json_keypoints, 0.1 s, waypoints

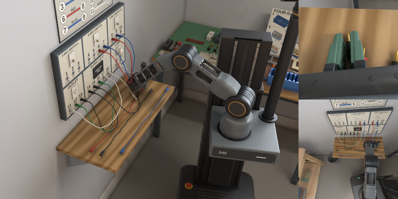R -264 -496 26, -84 4 -54, 4 100 0, 11. Base. Camera 1388 -236 1213, -78 -10 -62, -15 99 3
{"arm": {"points": [-162.8, -500.6, 91.0, -264.5, -511.6, 26.3, -263.1, -480.6, 26.3]}, "base": [0.0, 0.0, 0.000]}

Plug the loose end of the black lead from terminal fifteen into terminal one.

{"arm": {"points": [-163.6, -501.4, 109.3, -265.0, -508.1, 44.6, -264.3, -488.1, 44.6]}, "base": [-0.1, 0.0, -0.001]}
